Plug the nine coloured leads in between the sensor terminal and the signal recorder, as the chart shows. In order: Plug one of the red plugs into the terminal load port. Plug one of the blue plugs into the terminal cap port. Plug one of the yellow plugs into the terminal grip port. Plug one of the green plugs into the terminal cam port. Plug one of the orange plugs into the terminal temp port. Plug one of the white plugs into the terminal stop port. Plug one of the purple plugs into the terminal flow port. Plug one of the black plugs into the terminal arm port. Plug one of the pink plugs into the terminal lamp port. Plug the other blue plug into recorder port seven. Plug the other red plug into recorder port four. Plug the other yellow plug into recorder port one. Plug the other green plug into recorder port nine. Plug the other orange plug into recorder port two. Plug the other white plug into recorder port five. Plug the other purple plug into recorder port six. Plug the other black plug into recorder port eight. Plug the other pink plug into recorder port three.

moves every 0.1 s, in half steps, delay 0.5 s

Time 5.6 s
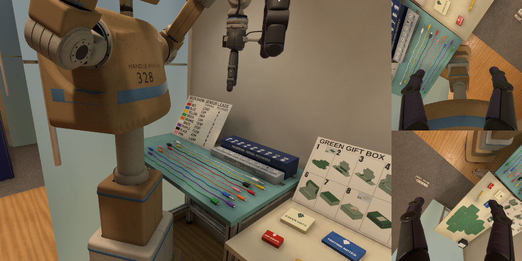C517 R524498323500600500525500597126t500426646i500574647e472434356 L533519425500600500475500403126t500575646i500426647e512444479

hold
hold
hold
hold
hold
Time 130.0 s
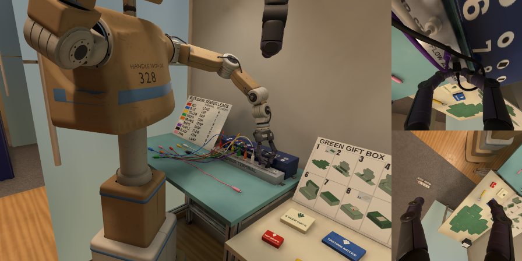C517 R524498320500600500527500596126t500426646i500574647e472435354 L590612496517595476593492535013t500517645i500487645e541509535

L475452492509448507500t500499500
L474464486511436510500t500499500
L472472484511434510500e518482462
L472478484510434512500e521486451
L470482484510434514500e522496445
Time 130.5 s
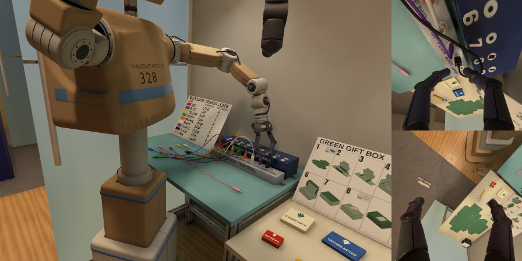C517 R524497320500600500527500596126t500426646i500574647e472434355 L587599498518596479590492543024t500521646i500480647e539500542

L470486486508434515500
L470490486506434517500
L470494486505436519500
L470498486503436521500e511498451
L472500486501434520500e508494457
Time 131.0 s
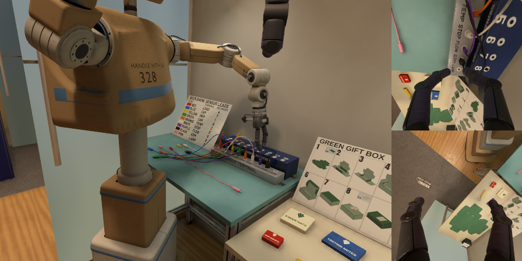C517 R524498320500600500527500596126t500426646i500574647e472434355 L579593494514599500545493589023t500520646i500480647e543496534

L473500488499434520500e505498468
L471500490495436520500
L473500490491438519500
L471504492489438521500
L471504492485438520500
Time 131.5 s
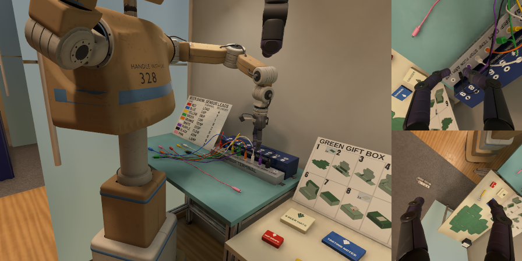C517 R524498320500600500527500596126t500426646i500574647e472435354 L572592491496600506493494600023t500520646i500480647e546497524

L469506491483438520500
L471504492481438518500
L469504491478440515500
L467506491474440512500
L465508491470440510500
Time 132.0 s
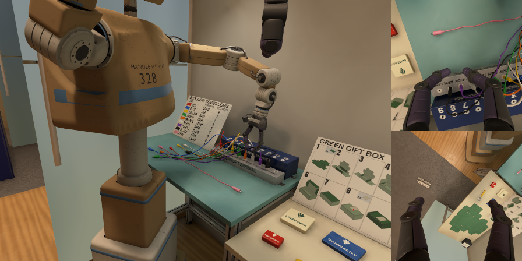C517 R524498320500600500527500596126t500426646i500574647e472435354 L564593487477596487435495575023t500520646i500480647e545501528

L465510491469440508500
L465512491465442505500
L463514489464442501500
L463520489462442497500
L466524487460444494500
